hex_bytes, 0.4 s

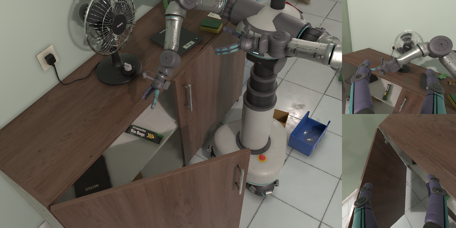R -166 852 807, -52 67 -52, -39 36 85, 83, tips 0 -50 96, 8 49 97, -8 49 97. L 99 627 839, -94 7 35, 33 -16 93, 83, tips 0 50 96, 8 -49 97, -8 -49 97. Camera 1728, -7 75 65, 100 10 0

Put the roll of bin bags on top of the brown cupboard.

74480B88D4E08BE7BD000800800800800800800800800800800800800800800800000800800800800800800800800800
